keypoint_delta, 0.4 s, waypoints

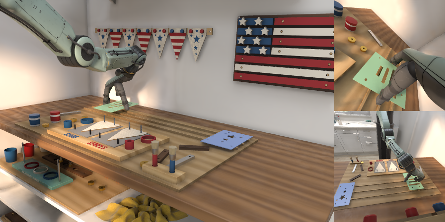R -228 316 1359, 4 100 6, -78 -1 62, 115, tips 20 -13 148, 31 125 149, 8 124 150, -13 49 74. Base. Camera 380, 0 24 97, 100 -2 0

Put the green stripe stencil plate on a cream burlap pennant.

R500458500490500508509501493t500505502i500497501m500499500r500499501 B500500500
